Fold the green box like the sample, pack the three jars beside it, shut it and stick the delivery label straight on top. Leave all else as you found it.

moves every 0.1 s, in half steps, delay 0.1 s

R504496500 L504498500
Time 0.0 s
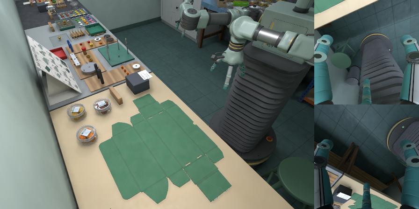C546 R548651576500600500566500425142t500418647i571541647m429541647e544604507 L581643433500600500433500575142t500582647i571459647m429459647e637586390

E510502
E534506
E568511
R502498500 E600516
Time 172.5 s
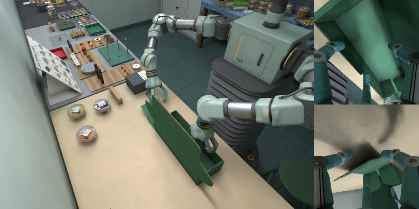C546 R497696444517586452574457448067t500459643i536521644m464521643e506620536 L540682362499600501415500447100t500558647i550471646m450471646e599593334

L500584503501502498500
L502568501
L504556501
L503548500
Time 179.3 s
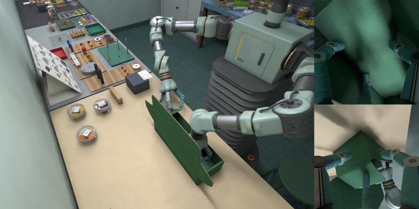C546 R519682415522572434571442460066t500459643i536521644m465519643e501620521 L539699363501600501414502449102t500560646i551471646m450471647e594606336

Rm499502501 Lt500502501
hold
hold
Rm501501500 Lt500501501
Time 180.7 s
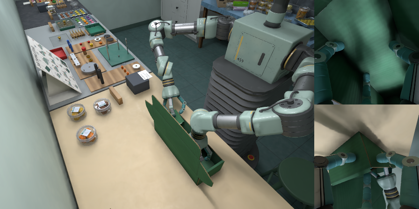C546 R520686411519576437572446457049t500467638i526515637m470519639e499622513 L539699363501600501414501449102t500559647i551470647m450471647e594606336

R498526496526496498500e490476449 Li492505501
R497530500535494495500e489474439 Lt500498500
R496530502542494496500t500501499i500500498m500497499
R498524503545494495500t500499500i499500498m504496498 Li492506502
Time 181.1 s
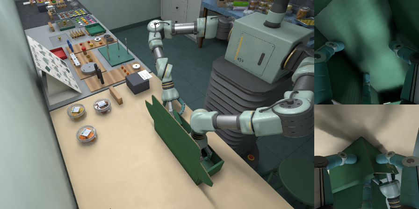C546 R519690411521582447573450452047t500470635i525515637m470518639e498619507 L539699363501600501414501449102t500559646i551470646m450471647e594606336

R498520503546494498500t500501500i498499498m506496497 Lt500497501
R498516503541494497500t500503497i496498494m508495493
R499510502530496499500t500505495i495497494m508495493
Rt500504495i495497495m507496494 Lt500497501m497502501
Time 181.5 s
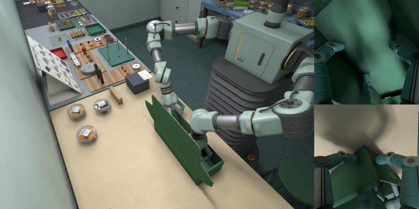C546 R519694412524592471574463444040t500471634i522513632m475515635e497614493 L539699363501600501414501449102t500559646i551470646m450470647e594605336

Rt500508497i493496497m510494494 Lt500496501i492507502
Rt500498502i504502503m499500500
Ri505503504
Ri506504504m495502502
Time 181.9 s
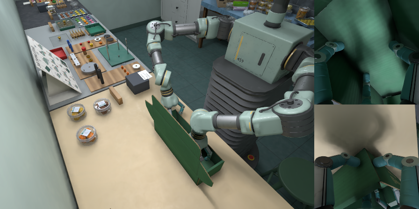C546 R519695412524594475574465442033t500475631i521512631m479513631e497613491 L539699363501600500414501449101t500559647i551470647m450470647e593605336

R501500498i503501501m496500501 L500500500500500500500i491508501m497503500
Ri500500499m497499501 Lt500495500
R501500498
Li494506501
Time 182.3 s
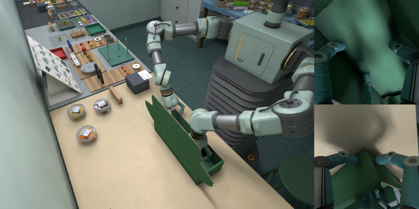C546 R519695412525594475574465442042t500472633i525514633m475515633e497613491 L539699362501600500414501449099t500558647i548472647m448472647e593605337

Li496504500
R504498505498494503500t500496501i504502501m495501501 L504504501t500499500i497503500m501500500
R506498509493482510500m495501501 L502510501t500501500i499501500m502498500
R505500513488470514500t500496501 L502514501t500502500i500501500m503498500
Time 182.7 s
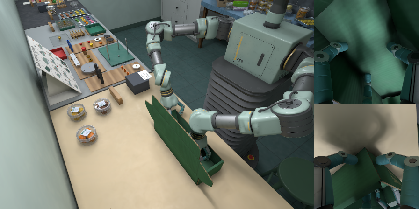C546 R519695412524594475574465443043t500471633i525514632m473515633e497613492 L539699362502600500414501449095t500555647i545475647m447473646e593605337

R501502516486462517500i502501501 L503520500t500503500i501500500m503497500
R496504512485458518500 L503524500t500504500i501499500m503498500
R491506506485456518500 Li502498501m503498501
R490506500486454517500m503499500 Lt500505500i502498501m503498501
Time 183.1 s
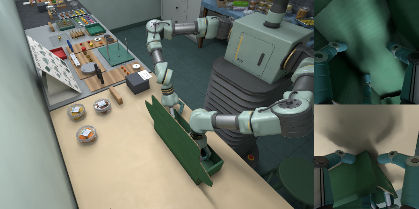C546 R519695414521594472588470463053t500467634i528516634m467517635e497613495 L538699363501600500414501448095t500554647i547474646m448472646e593605337

R488506496486454517500m504499499 Lt500506500i502498501m504498501
R486504495484456516500m505499499 Li503498501
R484506491484458516500m505499499 Lt500506500i503497501
R476508485482464512500m505499499 Lt500507500i504497501
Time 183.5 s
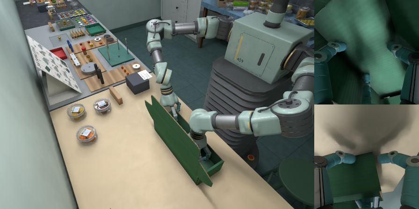C546 R517696414520593470596475485052t500467634i528516634m468517635e497613496 L538699363501600500414501448097t500556647i548473646m449471646e593605337

R463514476480472503500m505499499 Lm504499501
R458514473480482498500m504498499 Li504496502
R468510480 Lt500505500i505496502
Rm503497499 Li505495502m504499502
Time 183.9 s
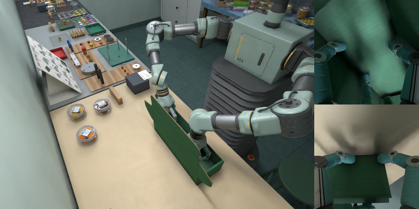C546 R512698411522591464597478504050t500467634i529516634m472518634e497617497 L538699363501600500414501449099t500558647i548473646m449471646e593605337

R493500495 Li505495501
Rm502497499 Li506495501
Lt500502499
Rt500503499i497499499m500498500 Lt500501499i506494500
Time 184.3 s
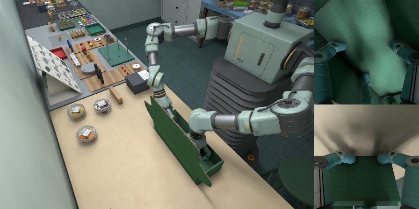C546 R510698410523589461597477507050t500467634i529516634m473518634e497618497 L538699363501600501414501449100t500561647i549473647m450471647e593605337

R501502498t500505499i496498499m499499500 L511524498t500500499i507494500
R502506497 L513524499i507493500
R502510497i496498499 Lt500500499
R504510498i495497500m500499500 Li507492500m502499500
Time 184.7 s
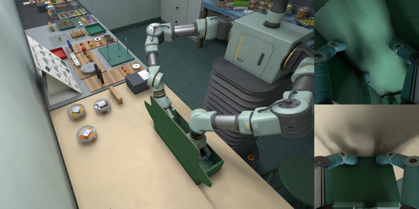C546 R510699409523589461597477507045t500471633i525514633m471518634e497619497 L538699363501600501414501449099t500559646i549473647m450471647e593606337

R504510498i495497500
R505510496502500501500t500506500i496497500 Lt500501500i508491500
R505510496i495497500 Li508490500
R505510496i495497500
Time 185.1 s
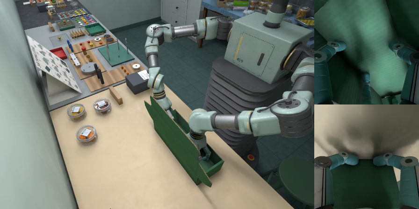C546 R510701409523589462597478507038t500476633i520511633m470518634e497620496 L538699363501600501414501449099t500559646i549473646m450471646e593605337

Rt500503500i495498500 Li509490500
Ri495498500 Lt500500501i509489500
Rt500502500i495498500
R503504495t500502500i494498500 Li508490500m501498501
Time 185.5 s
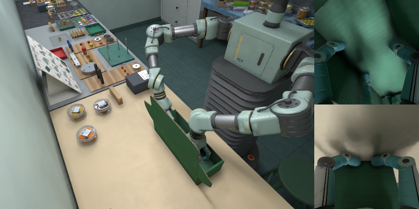C546 R510702409523589462597478506035t500478633i518509633m470517635e497620496 L538699363501600500414501449101t500559647i551470646m450471646e593605337

Rt500503500
Li504495500
Rt500503499i494498499 Lt500499500i504497500m501499501
Lt500495500i495505501m505503501
R503508492t500503499 Lt500490499i488509501m510506500
R503512492t500503500 Lt500485500i482513501m517510500
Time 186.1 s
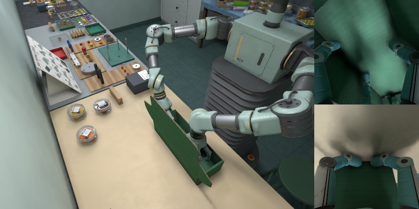C546 R510702410523590462597478506032t500481633i516508633m469517635e497620496 L538699363500600500414501449105t500559647i556465646m451472646e593606336

R503516492 Lt500485499i480513500m518510499
R503520492i499500500 Lt500490500i483511501m515507500
R503524492t500502500 Lt500497500i489507500m505502500
R503528492t500500499i496497498m506497498e502516487 Lt500502501i493505501m498498501
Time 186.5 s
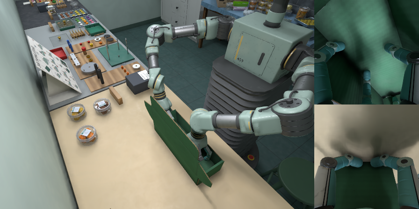C546 R510702410523590462597478506031t500483632i515509632m469518635e497620496 L539699363501600500414501449083t500549646i548472646m461478646e593606337

Rt500500499i495496498m508495498 Lt500504500i496502500m495496501
Lt500505501i498501501m494495502
R505526493 Lt500506501i500500501m493494502
Rm505497499 Lm492494501
